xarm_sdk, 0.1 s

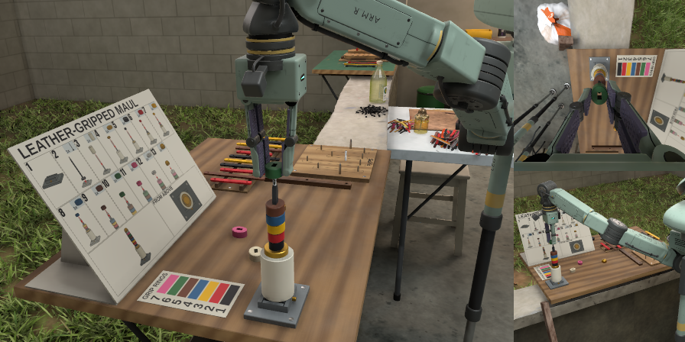R 712 361 250, 0 0 -100, 94 -34 0, 25. Base. Camera 735 983 492, 0 -92 -38, -100 1 -4
arm.set_servo_cartesian([711.9, 361.2, 250.2, -179.7, 0.0, 70.3])
arm.set_gripper_position(178)
base.move(0.0, 0.0, 0.0)

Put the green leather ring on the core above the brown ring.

arm.set_servo_cartesian([711.9, 361.2, 239.2, -179.8, 0.1, 70.3])
arm.set_gripper_position(108)
